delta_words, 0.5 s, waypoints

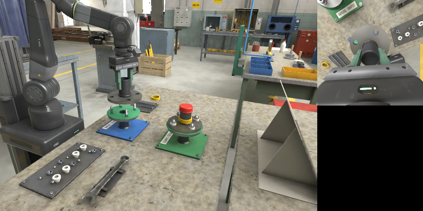R -133 278 839, 0 100 0, -68 0 -74, 48. Base. Camera 523, 1 40 92, 100 -3 0

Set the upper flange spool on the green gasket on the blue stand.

R left 21 down 31 away 74 cw 1 close 10 B500500500
